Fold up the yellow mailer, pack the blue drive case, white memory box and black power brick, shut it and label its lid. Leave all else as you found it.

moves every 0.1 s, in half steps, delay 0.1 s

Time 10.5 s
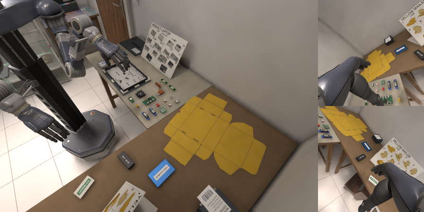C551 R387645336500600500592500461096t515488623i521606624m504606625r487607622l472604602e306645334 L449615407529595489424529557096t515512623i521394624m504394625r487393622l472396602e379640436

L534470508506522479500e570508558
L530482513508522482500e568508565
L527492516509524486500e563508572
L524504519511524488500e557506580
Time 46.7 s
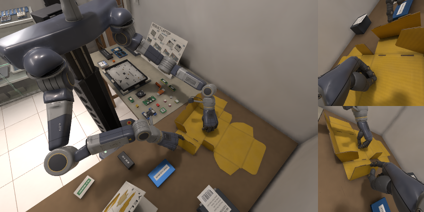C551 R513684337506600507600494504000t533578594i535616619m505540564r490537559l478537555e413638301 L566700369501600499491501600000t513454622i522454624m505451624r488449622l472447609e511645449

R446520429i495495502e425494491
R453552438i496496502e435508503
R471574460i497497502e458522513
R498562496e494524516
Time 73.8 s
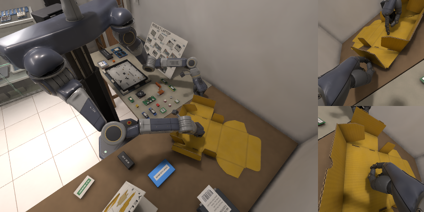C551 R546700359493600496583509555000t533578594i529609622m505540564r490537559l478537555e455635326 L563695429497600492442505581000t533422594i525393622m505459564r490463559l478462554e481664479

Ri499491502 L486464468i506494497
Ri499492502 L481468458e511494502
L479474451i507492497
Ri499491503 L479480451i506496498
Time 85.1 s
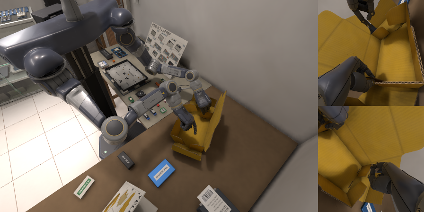C551 R530673351484591462591499458000t533578594i529610622m505540564r490537559l478537555e459624323 L567690392535592485484522596000t513458623i517447625m506455563r490457556l478458551e487663470

R495494493486528495500e520494529
R496496496491518498500
hold
hold
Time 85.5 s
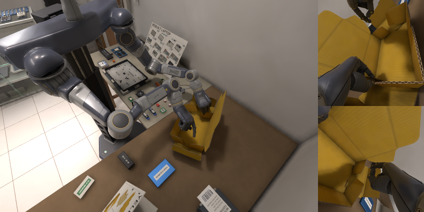C551 R529672349480588458582492443000t533578594i529610622m505540564r490537559l478537555e463623328 L567690392535592485484522596000t513458623i517447625m506455563r490457556l478458551e487663470

hold
Rt500498503i500501499
R500500500t501479520i498507496m500503511r500500505l500500501
Rt496441533i495510494m500520540r499506531l501497514
Rt487406519i494517488m499558550r497540554l497516543
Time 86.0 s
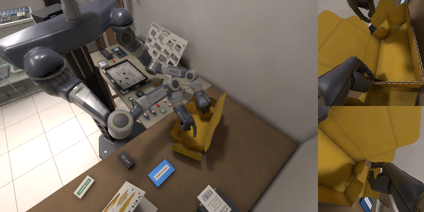C551 R529672349479588458582492443006t533558614i527616618m505543579r490536568l479536558e464623329 L567690392535592485484522596000t513458623i517447625m506455563r490457556l478458551e487663470

Rt484413497i494512490m499586530r497585542l493560546
Rt488443484i497509492m499570505r499587513l488586516
Rt494472483l494569489
Rt498489491m500511494l499531482
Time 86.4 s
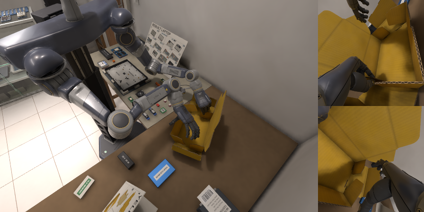C551 R529672349480588458582492444096t518472613i521628608m504624611r487620611l469606601e464623329 L567690392535592485484522596000t513458623i517447625m506455563r490457556l478458551e487663470

Rt502494496m500504498r500505497l502509491
Rt503497498l500505494
hold
Rt496500499
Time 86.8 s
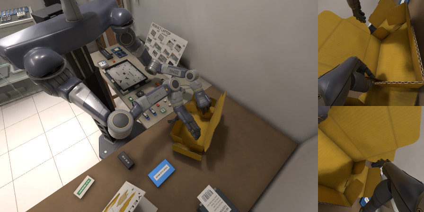C551 R529672349480588458582492444096t519463607i522629607m504631608r488630605l469624584e464623329 L567690392535592485484522596000t513458623i517447625m506455563r490457556l478458551e487663470

R496512499500498497500t496507506i500492507m500491507r500492507l502491509 Lt513476488i504524488
R487530499497496494500t497513509i500489510m500488510r500488510l503490511 Lt514474487i505526487
R484542499494496495500t499512508i500488509m500488509r500488510l502490510 Li505526486
R484544499496496496500t500509506i500494505m500495504r500494504l501497503 L499512501t514474486
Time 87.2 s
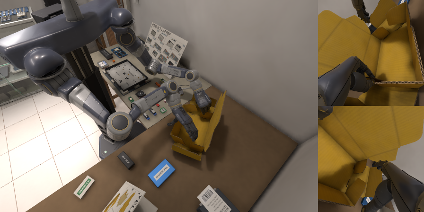C551 R527677349483588456583488446096t515474615i521619616m504620617r488620614l472615594e462626328 L567690392535592485484522596000t513458623i517447625m506455563r490457556l478458551e487663470

R490540499498498496500t500505503i500495503m500495503r500495503l500497502
R496532499t500502502i500499500m499500500
R501526499t500498499i500495502m500497501
R510518495t500494496i500499501m500498501
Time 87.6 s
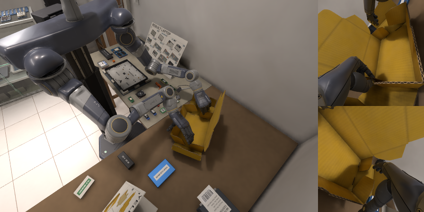C551 R526685349485588455583486446096t515478618i521615618m504617619r488615617l472612596e460630328 L567690392535592485484522596000t513458623i517447625m506455563r490457556l478458551e487663470

R517512491t500500499
R522506491t500507503i500499500m500499500
R524500492501500501500t500518507i499493502m500497501e512486508 L501510501501500501500t515473486i505525487
R525498490502502504500t501525507i499489503m500495501r500496502l500496503
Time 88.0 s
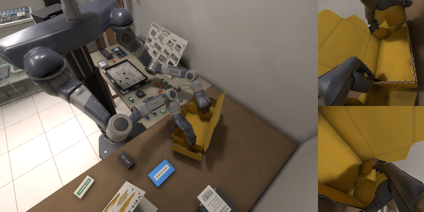C551 R530687347485588455583487446096t515479618i521612620m504614620r488615617l472612596e461630329 L567690392535592485484522596000t513458623i517447625m506455563r490457556l478458551e487663470

R524500489503504506500t501512504i500496502m500498501
R519506488506504505500m500499500r500496503l500496503
R515514487506504505500t501504502i502498503m500494504r500494503l500494504
R505522488t501502501i502499502m500495504r500492503l500494505
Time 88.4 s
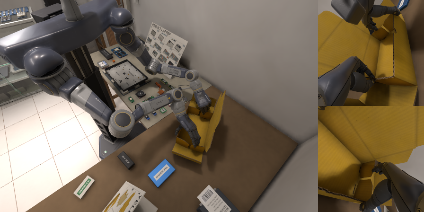C551 R535686346482588457583490444096t514492623i518603623m504610622r488610620l472607600e463627332 L567690392535592485484522596000t513458623i517447625m506455563r490457556l478458551e487663470

R501528490t501501501i503501501
R498526493t502500501 Lt516473486
R498524496t503501501i500503499m502499500 Lt509486494i502513494
Rt504502501m502499500 Lt499500500i500501500
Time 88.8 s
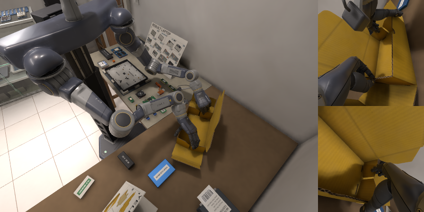C551 R535689345481589458582492444096t511486621i522604625m501608624r488604622l472602603e463629333 L567690392535592485484522596000t514458623i517447625m506455563r490457556l478458551e487663470

Rt504502501 Lt500501500i500499500
Rm503500501 Lt501502500i500497500
Ri499503499 Lt502503500i500496500
R500510494t504500500 Lt502508500i499491500m500500502r500501502l500501501
